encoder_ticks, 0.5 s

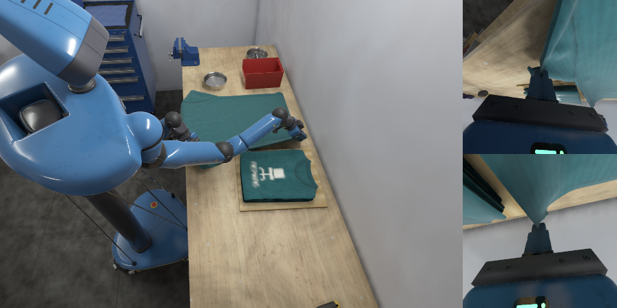R joints 10 48 60 -21 -70 30, 796 -415 963, 53 -44 -73, 64 77 0, 2. L joints -50 8 131 15 -108 -18, 314 -152 956, 13 -54 -83, 97 23 0, 4. Torso joints 615. Base. Camera -82 -768 1991, 41 41 -81, 73 -68 3
2157,2593,2731,1805,1249,2392,2,1476,2139,3544,2219,817,1845,4,615,0,0,2048

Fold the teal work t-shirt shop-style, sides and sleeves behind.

2149,2604,2728,1821,1255,2366,3,1592,2142,3624,2329,801,1821,6,615,0,0,2048
